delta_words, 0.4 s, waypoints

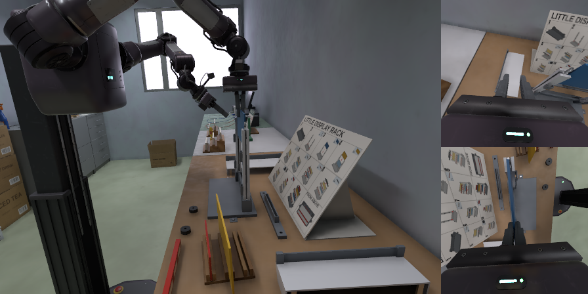R 62 112 821, 0 99 -11, -100 0 -3, 3. L 12 141 1051, 74 67 12, 15 1 -99, 24. Base. Camera 416, -1 26 96, 100 5 0

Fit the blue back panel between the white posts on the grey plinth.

R left 1 down 103 away 1 tipaway 0 close 3 L right 0 tipaway 0 B500500500
